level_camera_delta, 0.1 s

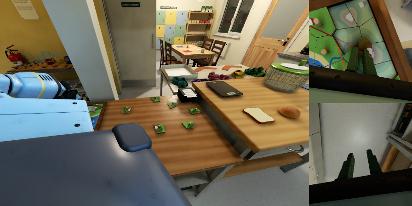R 427 272 -237, 0 100 0, -56 0 83, 30. L -556 459 518, -45 87 22, 42 -1 91, 12. Base. Head 56 38. Camera 513, 0 61 79, 100 0 0

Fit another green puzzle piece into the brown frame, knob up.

R500500500 L502503499500500500488 B500500500 E500500
